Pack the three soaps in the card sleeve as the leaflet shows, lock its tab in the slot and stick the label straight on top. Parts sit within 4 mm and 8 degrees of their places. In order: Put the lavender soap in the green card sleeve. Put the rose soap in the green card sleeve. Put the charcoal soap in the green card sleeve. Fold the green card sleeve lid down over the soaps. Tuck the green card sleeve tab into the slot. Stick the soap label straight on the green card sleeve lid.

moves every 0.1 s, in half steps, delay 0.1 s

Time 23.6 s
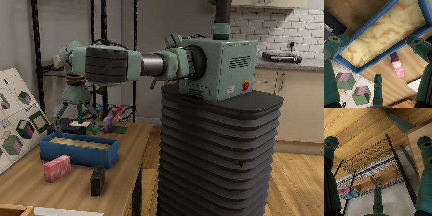C517 R508584602490599501410491457142t500418647i571541647m429541647e551531661 L433589479500600501593500463109t500563647i554468647m445469646e470526421

L490494351499518502500e595502459
L495494370500514500500e574512470
L500494400498512499500
L501496440
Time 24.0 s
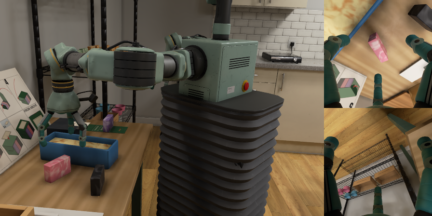C517 R508584602490599501410491457142t500418647i571541647m429541647e551531661 L431588455500600501589500455109t500563647i554468647m445469646e487526413

hold
hold
hold
L503496499
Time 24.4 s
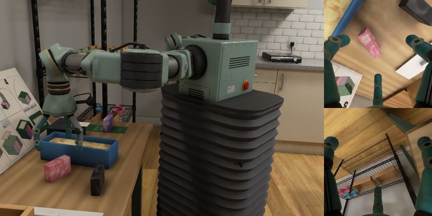C517 R508584603490599501410491457142t500418647i571541647m429541647e551531661 L431588449501600500588500453109t500563647i554468647m445469646e491526412

hold
L503504499
L503520499
L502538497
L502554497500502500500
L502566497e497536498
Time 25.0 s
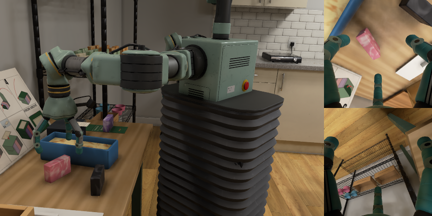C517 R508584602490599501410491457142t500418647i571541647m429541647e551531661 L431591449501600500588499453109t500563647i554468647m445469646e491527412

L503572499
L503564499
L503546499
L503526499
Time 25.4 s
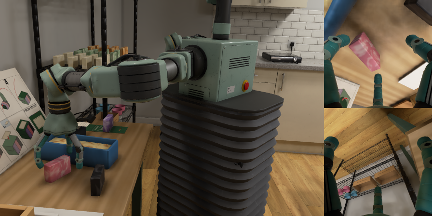C517 R508584602490599501410491457142t500418647i571541647m429541647e551531661 L431603449501600500588499452109t500563647i554468647m445469646e490533412

hold
hold
hold
Lt500495500i493504500m505503500
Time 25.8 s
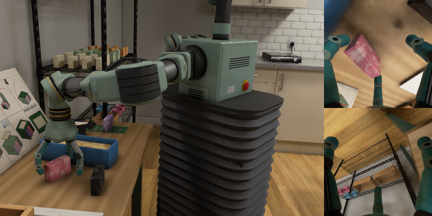C517 R508584602490599501410491457142t500418647i571541647m429541647e551531661 L431607448501600500588499452109t500563647i554468647m445469646e490534412

Li491505500
Li496502500m505503500
Lt500498500i501500500m505503500
hold
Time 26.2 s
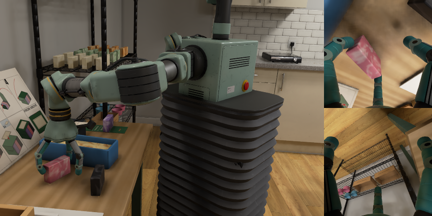C517 R508584602490599501410491457142t500418647i571541647m429541647e551531661 L431607448501600500588499452098t500558647i548472647m450471646e490534412

Lt500498500m503502500
Lt500497500
Lt500496500
Lt500499500i498501500m503501500
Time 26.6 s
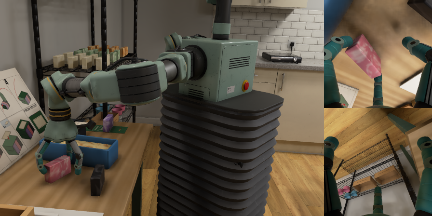C517 R508584602490599501410491457142t500418647i571541647m429541647e551531661 L431607448501600500588499452096t500555647i550471647m453473646e490534412

Lt500497500i492504500m508504500
Lt500493499i486508499m514508499
Lt500490499i484509499m516509498
Li485507499
Lt500505501i497497500m499495500
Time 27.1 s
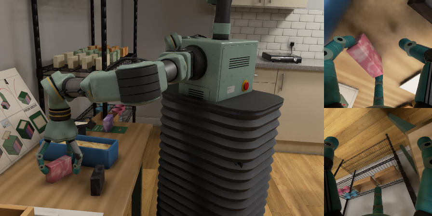C517 R508584602490599501410491457142t500418647i571541647m429541647e551531661 L431607448501600500588499452085t500548646i548476647m455478646e490534412

Li497497500m498493501
Li496496500m498493501
Li496497500m500495500
Li496498500m502496500
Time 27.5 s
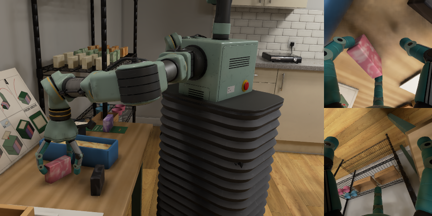C517 R508584602490599501410491457142t500418647i571541647m429541647e551531661 L431607448501600500588499452092t500552647i548474647m452474647e490534412

hold
Li497500500m503499500
Li497501500m504501500
hold
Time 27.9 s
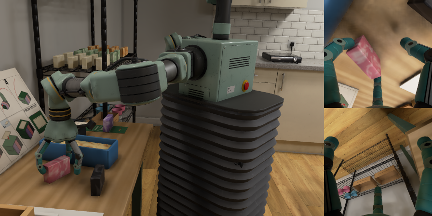C517 R508584602490599501410491457142t500418647i571541647m429541647e551531661 L431607448501600500588499452093t500553647i547472647m452471647e490534412

Li496502500m505502500
hold
Li496502500m506503500
hold
Li495502500m506503500
Lm506503500
hold
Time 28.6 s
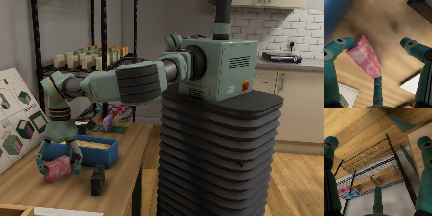C517 R508584602490599501410491457142t500418647i571541647m429541647e551531661 L431607448501600500588499452092t500553647i547473647m452472647e490534412

L502486501m507503500
L503470502
L505440508501496503500i494502499m507502499e502484501
L506414518501492503500e502472501
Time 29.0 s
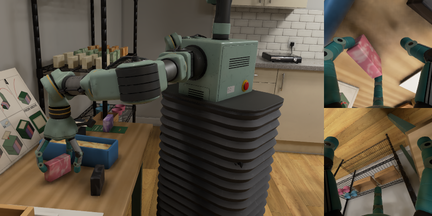C517 R508584602490599501410491457142t500418647i571541647m429541647e551531661 L431604449501600500588499452091t500553647i547473647m453474647e490533412

L510392546500488500500e487458506
L513388576500486500500i493501500m507501500
L517400611500486500500
L520422634500486500500i492501500
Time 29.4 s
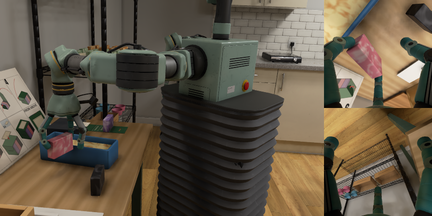C517 R508584602490599501410491457142t500418647i571541647m429541647e551531661 L432588457500600500591500458091t500553647i547474646m453474646e489527413

L523446647500486500500e401478547
L524462653501484498500e385500559
L525476656501484498500m508500500e370526571
L524486657501484498500i491501500e359550590
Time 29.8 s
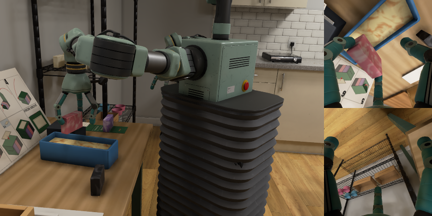C517 R508584602490599501410491457142t500418647i571541647m429541647e551531661 L436579481500600499594500466091t500553647i547474646m453474646e474521420

L526494658502484501500i491500500
L526500658502484501500
L526506658502482501500m509501500e362612662
L525510660502482501500i491501500e382574667
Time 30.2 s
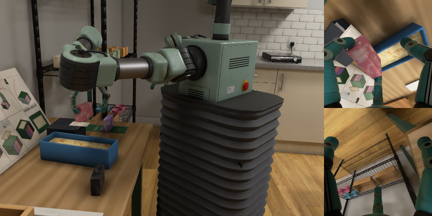C517 R508584602490599501410491457142t500418647i571541647m429541647e551531661 L439578508500600499597499474091t500553647i547473646m453473647e450532437

L525512660502482501500e404530669
L526514658502484501500e425492663
L525522656500484500500i490502500e441484663
L522528649501484503500m510502500
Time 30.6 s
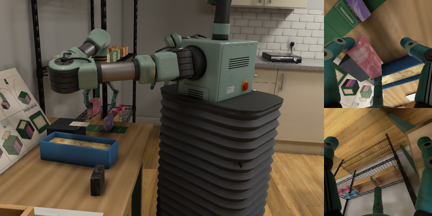C517 R508584602490599501410491457142t500418647i571541647m429541647e551531661 L443581535501600500599499484091t500553647i547473647m453473647e432541465

L519536624502486501500
L515538591502490501500
L511528551
Lm510502499
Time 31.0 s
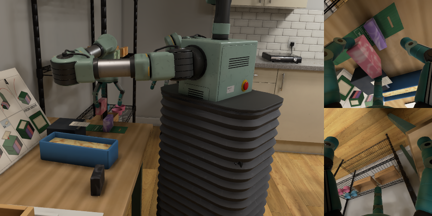C517 R508584603490599501410491457142t500418647i571541647m429541647e551531661 L445587555500600499600500491091t500553647i547473647m453473647e426541488

Lm511502499
Li489502500
hold
Li489503499
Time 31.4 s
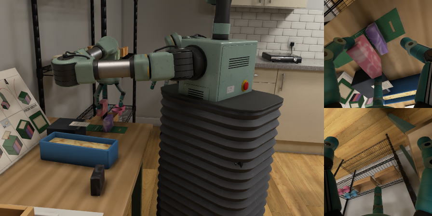C517 R508584602490599501410491457142t500418647i571541647m429541647e551531661 L446589556500600500600500491091t500553647i547473647m454474647e426543490

L500506500500498500500
L498522499i488503499
L497544498
L497564498
L499568497
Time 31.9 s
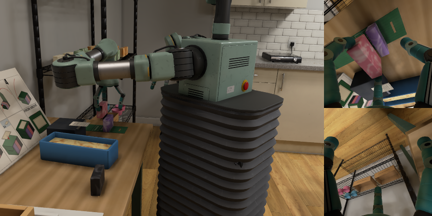C517 R508584602490599501410491457142t500418647i571541647m429541647e551531661 L445592556500600500600500492091t500553647i547474647m453473647e426545490

L501562498i488502499
L504544500m511502499e507540500
L507528500e506532501
L507516500m512502499
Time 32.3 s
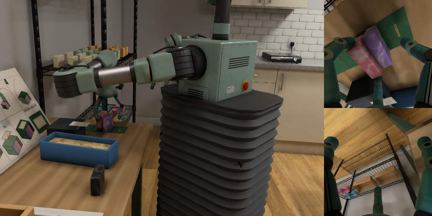C517 R508584602490599501410491457142t500418647i571541647m429541647e551531661 L445603556501600500600499492091t500553647i547474647m453473647e427553489

L505510499i488501499
L504506500
L504502500i487501499
Lt500503500i490500500m510500500
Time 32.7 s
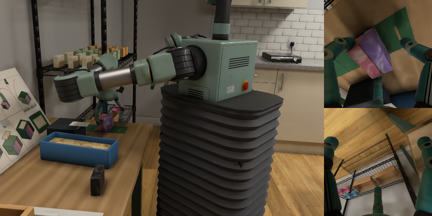C517 R508584602490599501410491457142t500418647i571541647m429541647e551531661 L445606556500600500600500492091t500553647i547474647m453473647e428556489

Lm509500500
L505498499t500505500i493498500m507498500
Li494498500m506498500
L507498500t500505499i498496500m503496500
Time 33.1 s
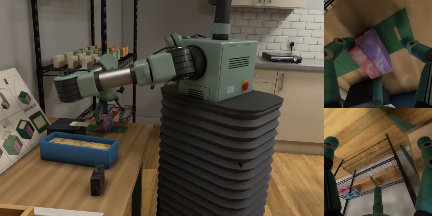C517 R508584602490599501410491457142t500418647i571541647m429541647e551531661 L446606556500600500600500492094t500556647i547473647m453473647e428556489

L507498500500498500500i499497500m501497500
Lt500504499i501496500m499497500
Lt500503500i502497500m498498500
Li503498500m497498500
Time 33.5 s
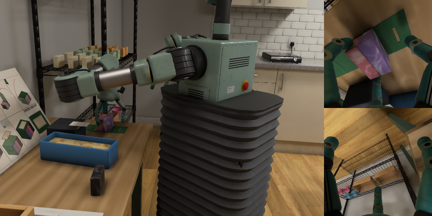C517 R508584602490599501410491457142t500418647i571541647m429541647e551531661 L446606556500600500600500493101t500561646i548469647m452469647e428556489

Li504499500m496499500
Li505501500m495500500
Lm496501500
hold
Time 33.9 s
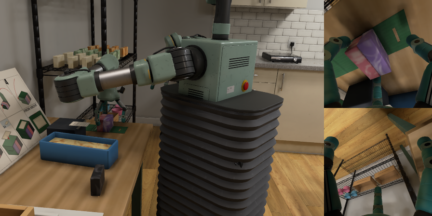C517 R508584602490599501410491457142t500418647i571541647m429541647e551531661 L446607556500600500600500493108t500563646i553468647m447468647e428556489

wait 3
L503486499
L503472499
L503454499
L503440499
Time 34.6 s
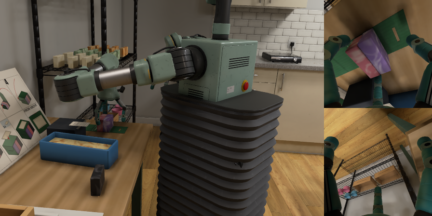C517 R508584602490599501410491457142t500418647i571541647m429541647e551531661 L446605556500600500600500493109t500563646i554469647m446469647e428555489

L502428501
L500426493
L488444455e502464459
L476466413499498497500e514482403
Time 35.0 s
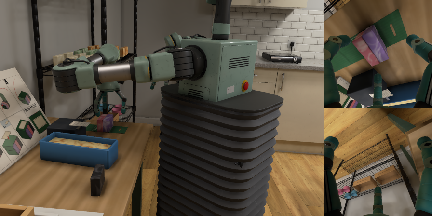C517 R508584602490599501410491457142t500418647i571541647m429541647e551531661 L446595556500600500600500493109t500563646i554469647m446469647e426547489

L468484375e530492366
L472490354500496496500
L479494347
L488492346499496497500
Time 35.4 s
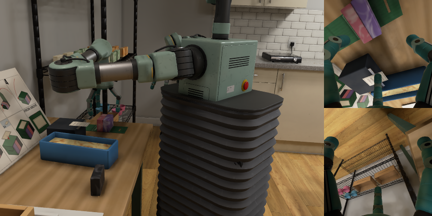C517 R508584602490599501410491457142t500418647i571541647m429541647e551531661 L442591538502600500600498494109t500563646i554469647m446469647e430544470

L497492346499496497500
L507492345498496496500
L515492345498496496500
L522492345498496496500
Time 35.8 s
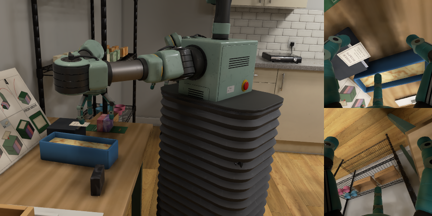C517 R508584602490599501410491457142t500418647i571541647m429541647e551531661 L440590512504600501600496497109t500563646i554469647m446469647e445537442

L528492346500496496500e645434389
L534492348e652446403
L540494349500498496500e656462417
L547492353499498497500e655474433
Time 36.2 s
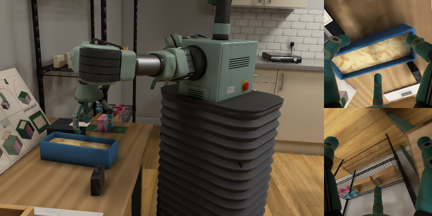C517 R508584602490599501410491457142t500418647i571541647m429541647e551531661 L444589486506600501600494499109t500563646i554469647m446469647e469525422

L554494353498496496500e658484444
L561494357498496496500e657492457
L567494358499496495500e654500470
L570494365e647506482
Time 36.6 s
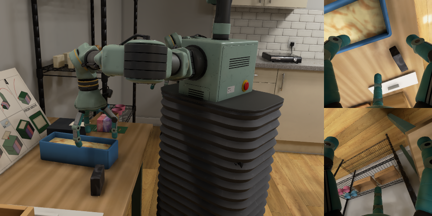C517 R508584602490599501410491457142t500418647i571541647m429541647e551531661 L452588461508600501600492501109t500563646i554469647m446469647e497522411

L564494387499498497500e622508492
L555496414499498497500e593508498
L536496449
hold
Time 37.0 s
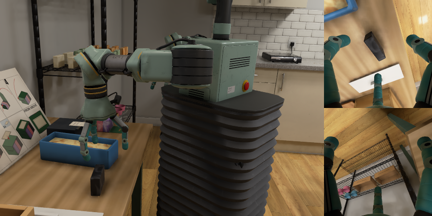C517 R508584602490599501410491457142t500418647i571541647m429541647e551531661 L463588441510600501600490502109t500563646i554469647m446469647e519523409

hold
hold
L503498499
hold
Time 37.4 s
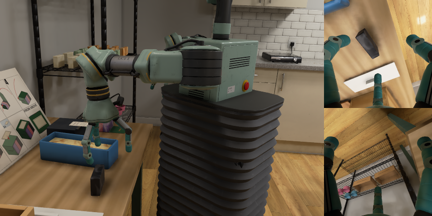C517 R508584602490599501410491457142t500418647i571541647m429541647e551531661 L465588438511599501599489502109t500563646i554469647m446469647e523523409

L503506499
L503520499
L504538500
L505554499e498546496
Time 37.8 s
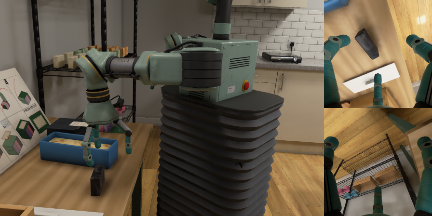C517 R508584602490599501410491457142t500418647i571541647m429541647e551531661 L465590438511599501599489502109t500563646i554469647m446469647e523524409

L505566499e495556497
L504570500e498562496
L504562500e497552498
Re498502499 L504546500e498538499
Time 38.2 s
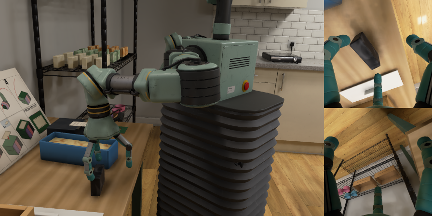C517 R508584602490599501410491457142t500418647i571541647m429541647e551531661 L465601438511599501599489502109t500563646i554469647m446469647e522532408

L503526499e497526501
L502510501e498508499
Re500500500 Le497504501
hold
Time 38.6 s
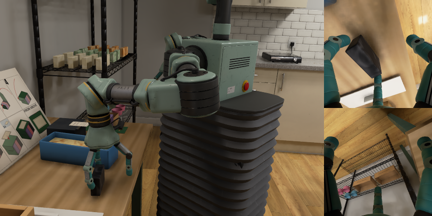C517 R508584602490599501410491457142t500418647i571541647m429541647e551531661 L465606438511599501599489502109t500563646i554469647m446469647e522538408

L503496499t500493500i496502500m504503500
hold
L503498499i496503500
Li496503500m504502500
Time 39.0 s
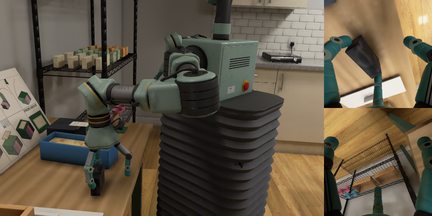C517 R508584602490599501410491457142t500418647i571541647m429541647e551531661 L465606438511599501599489502101t500557646i551470647m449471647e522538408

Li496503500m504502500
Lt500499500m504502500
Lt500498500i497502500
Lt500497500i500499500m501500500
Lt500498500i495502500m505503500
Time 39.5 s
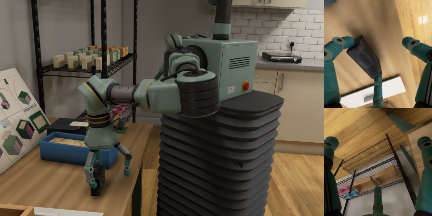C517 R508584602490599501410491457142t500418647i571541647m429541647e551531661 L465606438511599501599489502094t500555646i548473647m452473647e522538408

Lt500495500i490505499m510506499
Lt500491500i484509499m516509499
hold
Lt500503500i499498500m501497500
